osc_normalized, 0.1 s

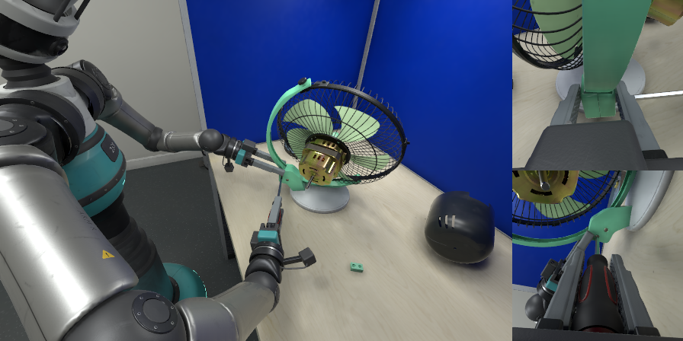R 429 -111 79, 50 86 -4, 11 -11 -99, 30. L 495 37 90, 84 -42 -35, -45 -89 0, 38. Camera 256 -515 507, 22 78 -58, 95 -30 -3

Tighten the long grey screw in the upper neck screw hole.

[-0.003, -0.001, 0.001, -0.166, -0.321, 0.011, 1.00, 0.000, 0.000, 0.000, 0.000, 0.000, 0.000, 0.35]
